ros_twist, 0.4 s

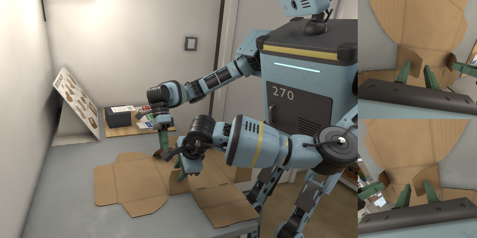R 543 -209 860, 10 48 -87, -18 -85 -49, 35. L 577 -48 860, -1 -47 -88, -24 -86 46, 35. Base. Camera 930 473 1301, -51 -78 -38, -85 53 5

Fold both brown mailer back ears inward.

right_twist: {linear: {x: 0.003, y: -0.038, z: 0.053}, angular: {x: -0.31, y: 0.44, z: 0.09}}
right_gripper: {position: 0.035}
left_twist: {linear: {x: -0.050, y: 0.067, z: 0.100}, angular: {x: 0.07, y: -0.58, z: 0.14}}
left_gripper: {position: 0.035}
cmd_vel: {linear: {x: 0.000, y: 0.000}, angular: {z: 0.000}}
